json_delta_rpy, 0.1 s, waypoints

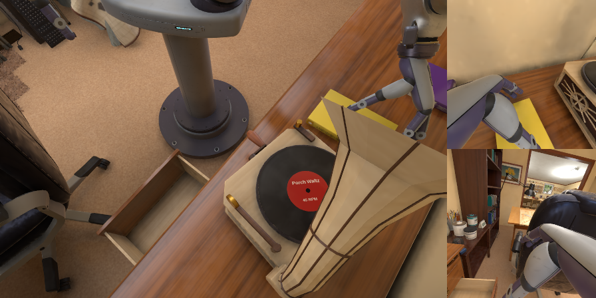R 486 -30 1010, 43 25 -87, 76 -63 19, 106, tips 16 -12 136, 28 115 137, 5 116 138, -18 116 134. L 365 633 816, 42 -41 -81, -44 -87 22, 106, tips 16 11 136, 28 -114 138, 6 -114 138, -18 -115 134. Camera 723 420 1320, -38 -17 -91, -30 95 -5

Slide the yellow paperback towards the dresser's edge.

{"right": {"position": {"x": -0.1, "y": 0.0, "z": 0.0}}, "left": {"position": {"x": -3.2, "y": -7.9, "z": -15.0}, "rotation": {"roll": 0.5, "pitch": -0.4, "yaw": -0.3}, "grip": 0.99, "thumb": {"thumb_x": 0.1, "thumb_y": -0.6, "thumb_z": -0.1}, "index": {"index_x": 0.0, "index_y": -0.2, "index_z": 0.8}, "middle": {"middle_x": 0.0, "middle_y": -0.2, "middle_z": 0.0}, "ring": {"ring_x": -0.1, "ring_y": -0.2, "ring_z": 0.0}}}
